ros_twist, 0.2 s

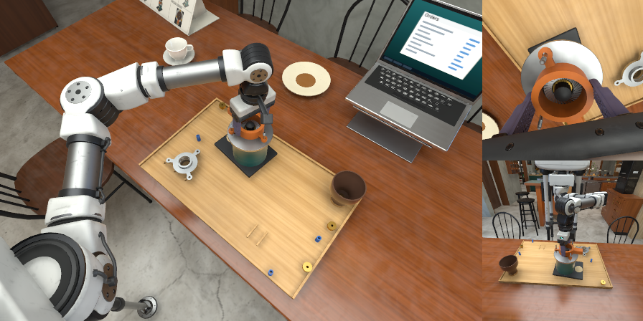R 771 51 907, 1 7 -100, -95 30 1, 78. Base. Camera 385 -250 1537, 38 34 -86, 64 -77 -2

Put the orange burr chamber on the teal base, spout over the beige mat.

twist: {linear: {x: 0.000, y: 0.000, z: -0.022}, angular: {x: 0.00, y: 0.00, z: 0.00}}
gripper: {position: 0.068}
cmd_vel: {linear: {x: 0.000, y: 0.000}, angular: {z: 0.00}}
